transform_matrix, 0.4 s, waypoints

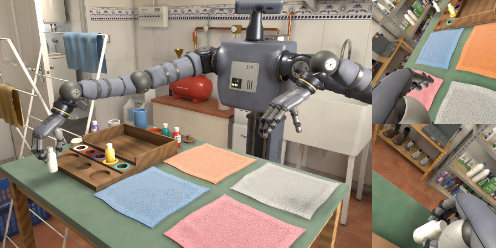R 789 -324 80, 0 0 -100, 100 -1 0, 24, tips 15 27 124, 21 67 125, 4 67 125, -12 61 122, -28 63 109. L 380 281 192, 0 0 -100, -77 64 0, 96, tips 15 12 123, 21 -106 124, 4 -106 125, -13 -107 122, -28 -104 102. Base. Camera 1237 634 507, -73 -61 -32, -64 77 -1
right matrix: 0.014 1.000 -0.002 0.789 1.000 -0.014 0.000 -0.324 0.000 -0.002 -1.000 0.080; gripper: 0.024; thumb: 0.015 0.027 0.124; index: 0.021 0.067 0.125; middle: 0.004 0.067 0.125; ring: -0.012 0.061 0.122; little: -0.028 0.063 0.109
left matrix: -0.643 -0.766 0.001 0.380 -0.766 0.643 0.003 0.281 -0.003 0.001 -1.000 0.192; gripper: 0.096; thumb: 0.015 0.012 0.123; index: 0.021 -0.106 0.124; middle: 0.004 -0.106 0.125; ring: -0.013 -0.107 0.122; little: -0.028 -0.104 0.102
base: 0.000 0.000 0.000

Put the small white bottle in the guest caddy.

right matrix: 0.022 1.000 -0.002 0.768 1.000 -0.022 -0.001 -0.337 -0.001 -0.002 -1.000 0.113; gripper: 0.010; thumb: 0.016 0.042 0.120; index: 0.020 0.057 0.122; middle: 0.004 0.060 0.123; little: -0.027 0.064 0.109
left matrix: -0.643 -0.766 0.002 0.380 -0.766 0.643 0.003 0.281 -0.003 0.000 -1.000 0.192
